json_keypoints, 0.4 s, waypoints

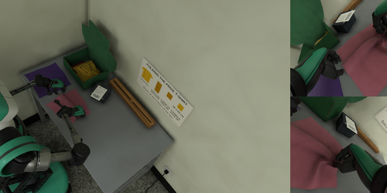R 453 22 16, 2 0 -100, 100 8 2, 3, tips 15 40 123, 21 58 125, 4 58 125, -13 58 121, -28 60 109. L 442 231 55, 2 1 -100, -99 11 -1, 26, tips 14 -26 125, 21 -67 125, 4 -68 125, -12 -68 122, -27 -70 109. Base. Camera 78 -694 1534, 48 30 -82, 74 -64 19
{"right": {"points": [450.6, 21.9, 135.7, 441.3, 20.9, 15.5, 464.6, 22.8, 16.0], "thumb": [15.3, 39.7, 123.0], "index": [20.7, 57.9, 125.0], "middle": [3.9, 58.3, 124.8], "ring": [-12.7, 58.1, 121.5], "little": [-28.3, 59.9, 109.0]}, "left": {"points": [440.6, 229.8, 175.0, 419.5, 233.9, 54.7, 465.4, 228.8, 55.3], "thumb": [14.4, -26.4, 124.6], "index": [21.3, -67.3, 125.2], "middle": [4.0, -67.7, 125.0], "ring": [-12.5, -68.3, 121.7], "little": [-27.3, -70.1, 109.3]}, "base": [0.0, 0.0, 0.000]}

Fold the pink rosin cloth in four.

{"right": {"points": [450.8, 21.9, 135.0, 427.9, 19.8, 14.5, 478.7, 23.9, 15.5], "thumb": [14.9, 19.6, 124.6], "index": [20.8, 66.4, 125.0], "middle": [3.9, 66.9, 124.9], "ring": [-12.7, 67.2, 121.4], "little": [-27.0, 69.5, 109.0]}, "left": {"points": [438.8, 228.0, 171.4, 412.4, 232.6, 51.0, 469.1, 226.4, 51.8], "thumb": [15.0, -20.1, 124.4], "index": [21.4, -73.2, 125.4], "middle": [4.0, -73.2, 125.0], "ring": [-12.5, -73.9, 121.8], "little": [-27.3, -75.6, 109.3]}, "base": [-0.2, -0.1, 0.000]}
